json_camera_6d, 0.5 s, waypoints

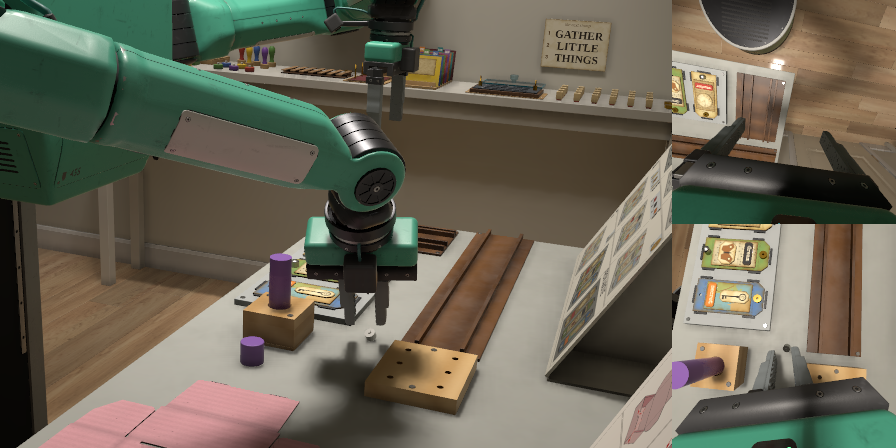R 32 95 928, 6 73 68, 100 1 -10, 22. L 78 -167 1350, -4 96 29, 34 -26 90, 110. Base. Camera 393, 5 -96 -29
{"right": {"position": [0.032, 0.095, 0.928], "rotation": [0.075, -0.681, 0.728, 0.995, 0.008, -0.095], "gripper": 0.022}, "left": {"position": [0.078, -0.167, 1.350], "rotation": [-0.939, -0.138, 0.315, 0.342, -0.258, 0.904], "gripper": 0.110}, "base": [0.000, 0.000, 0.000]}

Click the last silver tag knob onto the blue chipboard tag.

{"right": {"position": [0.032, 0.101, 0.927], "rotation": [0.362, -0.719, 0.593, 0.918, 0.165, -0.360], "gripper": 0.022}, "left": {"position": [0.078, -0.167, 1.350], "rotation": [-0.939, -0.138, 0.316, 0.342, -0.259, 0.903], "gripper": 0.110}, "base": [0.000, 0.000, 0.000]}
